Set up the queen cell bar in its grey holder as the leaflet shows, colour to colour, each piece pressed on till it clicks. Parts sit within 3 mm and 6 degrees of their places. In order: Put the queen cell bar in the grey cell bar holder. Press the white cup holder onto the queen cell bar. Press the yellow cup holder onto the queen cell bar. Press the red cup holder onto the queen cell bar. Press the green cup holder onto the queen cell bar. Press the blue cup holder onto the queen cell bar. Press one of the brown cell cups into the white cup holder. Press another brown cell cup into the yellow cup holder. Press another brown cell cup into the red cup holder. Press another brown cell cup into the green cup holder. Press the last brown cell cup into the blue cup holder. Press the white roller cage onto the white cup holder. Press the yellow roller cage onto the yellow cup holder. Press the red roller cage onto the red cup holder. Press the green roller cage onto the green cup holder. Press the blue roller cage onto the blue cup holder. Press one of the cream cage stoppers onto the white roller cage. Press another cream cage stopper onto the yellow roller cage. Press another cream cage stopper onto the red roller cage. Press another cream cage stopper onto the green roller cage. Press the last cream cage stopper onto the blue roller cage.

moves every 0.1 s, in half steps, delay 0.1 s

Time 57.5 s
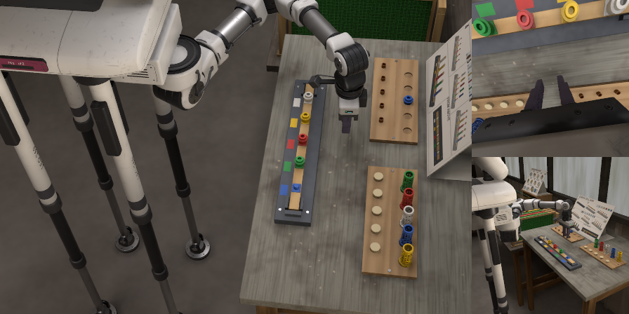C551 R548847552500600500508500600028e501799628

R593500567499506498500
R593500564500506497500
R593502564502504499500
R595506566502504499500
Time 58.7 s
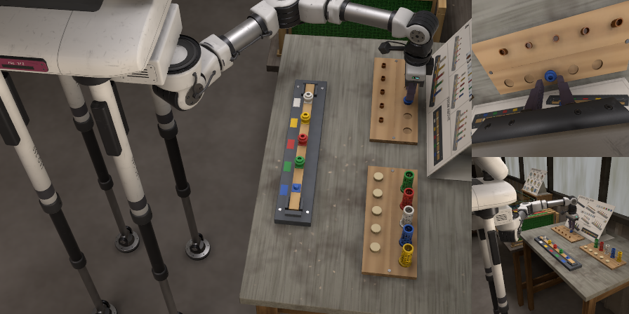C551 R592854583500600500516500599028e510804620

R500500500
hold
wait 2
R500510500
R500520500
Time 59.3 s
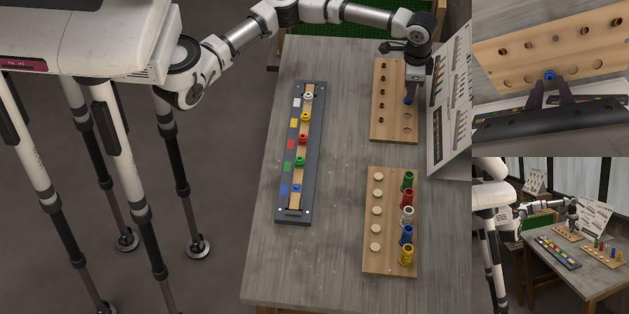C551 R593854583500600500516500599028e510805620

R500524500
R500518497
R499514498
R500510500
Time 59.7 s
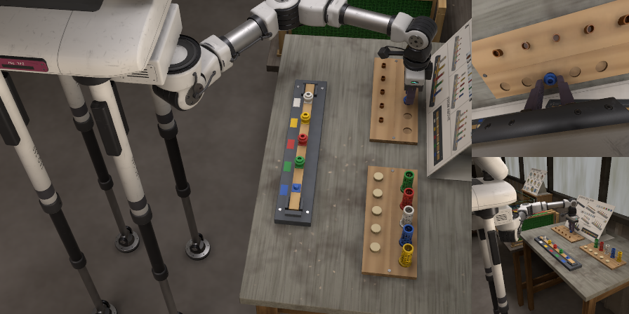C551 R593859583500600500516500599028e510807620

hold
hold
R500500500500500500481
hold
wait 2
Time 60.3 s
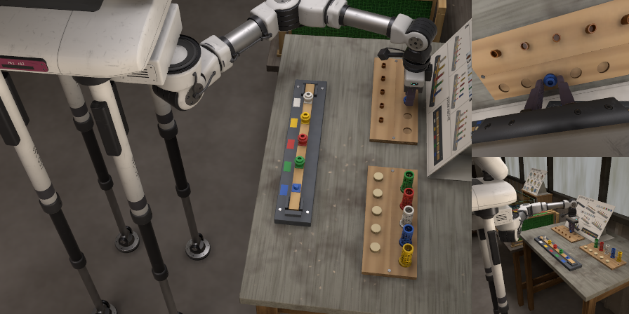C551 R593860583500600500516500599028e510807620

hold
hold
hold
hold
R500484500
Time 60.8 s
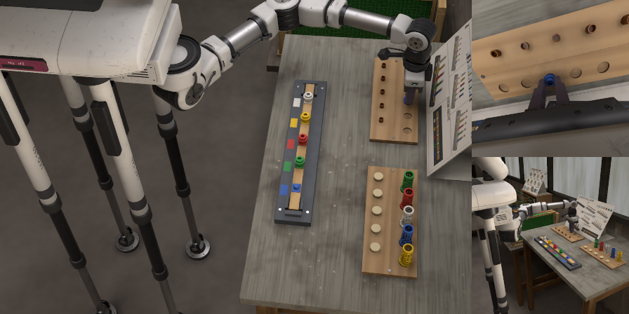C551 R593860583500600500516500599018e510807620

R498468497
R485450487
R469442471
R450446453
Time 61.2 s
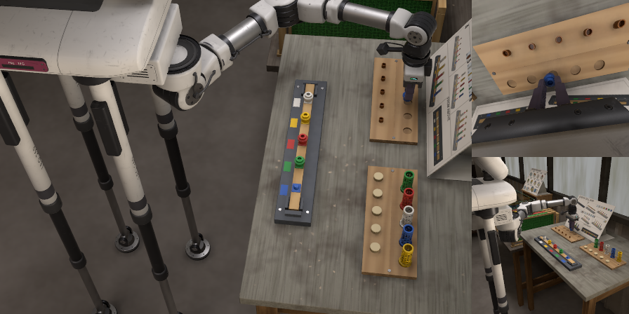C551 R589850580501600500516500599018e509802621

R433460438
R427476430
R425486430
R423494428
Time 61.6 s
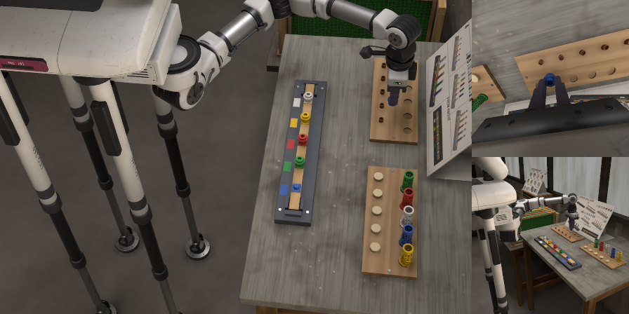C551 R575844567501600500516500599018e506799624

R422498426
R422500426
R422500426
R422500426
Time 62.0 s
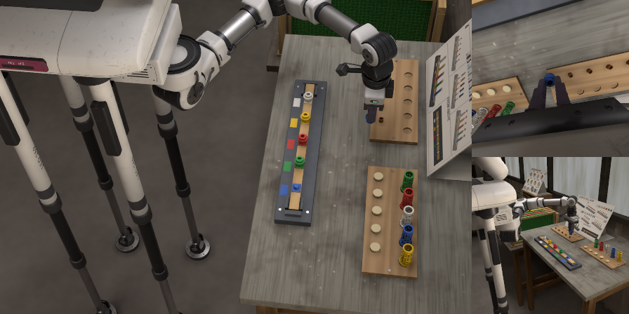C551 R560844554501600500516500599018e505798624

R424500425
R424500425
R422500426
R422500426
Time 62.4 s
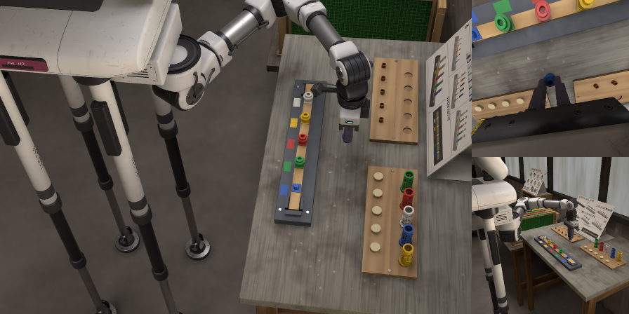C551 R544844538501600500516500599018e508796621

R422500426
R422502426
R423502428
R429506431
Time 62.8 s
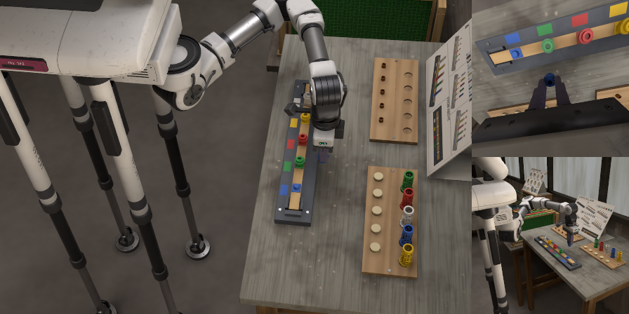C551 R527844523501600500516500599018e513793614

R436508438
R453512456
R471512472
R486508488
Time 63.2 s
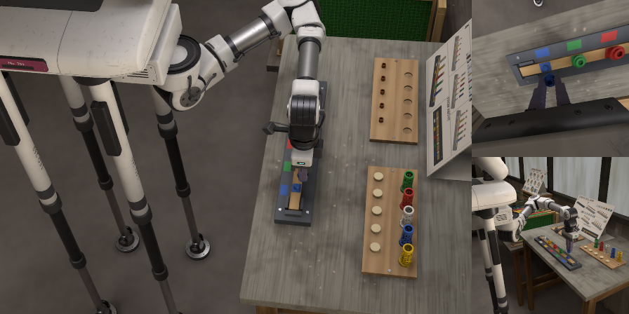C551 R515846512500600500516500599018e519791603

R495504497
R499502498
hold
hold
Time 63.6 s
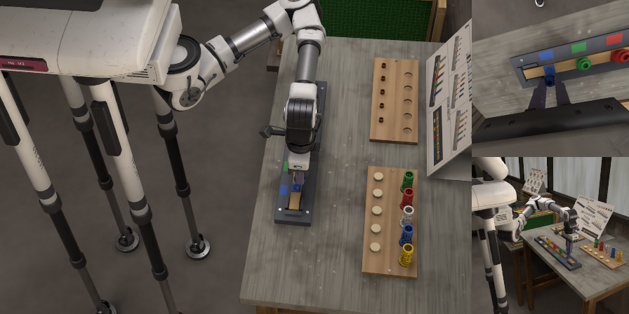C551 R514847511500600500516500599018e520791601

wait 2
R496504501
R490508503
R490510503
R494512502
